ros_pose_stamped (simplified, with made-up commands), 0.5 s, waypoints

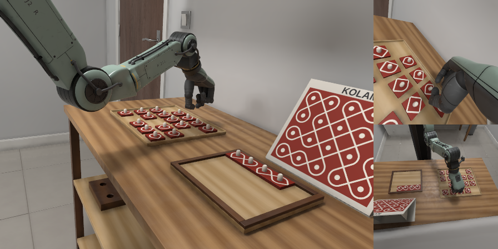R 745 88 65, 0 -1 -100, 99 16 0, 6, tips 22 38 128, 24 74 131, 8 53 89, -13 49 79. Base. Camera 13 -619 340, 66 68 -31, 73 -68 7
pose: {position: {x: 0.7452, y: 0.0884, z: 0.0650}, orientation: {x: 0.646, y: 0.763, z: -0.005, w: 0.003}}
gripper: {position: 0.0060}
thumb: {thumb_x: 0.0221, thumb_y: 0.0382, thumb_z: 0.1281}
index: {index_x: 0.0239, index_y: 0.0739, index_z: 0.1309}
middle: {middle_x: 0.0083, middle_y: 0.0528, middle_z: 0.0894}
ring: {ring_x: -0.0134, ring_y: 0.0488, ring_z: 0.0795}
base: {forward: 0.0000, left: 0.0000, turn_left: 0.000}

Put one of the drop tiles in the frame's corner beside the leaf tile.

pose: {position: {x: 0.7848, y: 0.2069, z: 0.0459}, orientation: {x: 0.493, y: 0.870, z: 0.000, w: 0.000}}
gripper: {position: 0.0058}
thumb: {thumb_x: 0.0221, thumb_y: 0.0378, thumb_z: 0.1283}
index: {index_x: 0.0239, index_y: 0.0737, index_z: 0.1309}
middle: {middle_x: 0.0083, middle_y: 0.0529, middle_z: 0.0894}
ring: {ring_x: -0.0134, ring_y: 0.0490, ring_z: 0.0791}
